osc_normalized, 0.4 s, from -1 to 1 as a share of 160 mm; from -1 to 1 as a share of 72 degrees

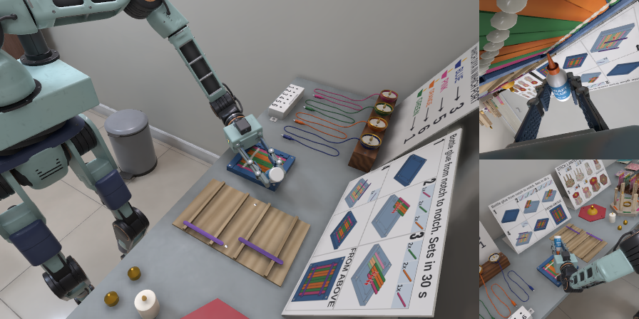R 532 335 71, 91 -39 -16, 42 88 24, 34. Base. Camera 762 -125 606, -42 58 -69, 79 61 3

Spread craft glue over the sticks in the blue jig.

[-0.026, 0.012, 0.081, 0.000, 0.000, 0.000, 0.58, 0.000, 0.000, 0.000]
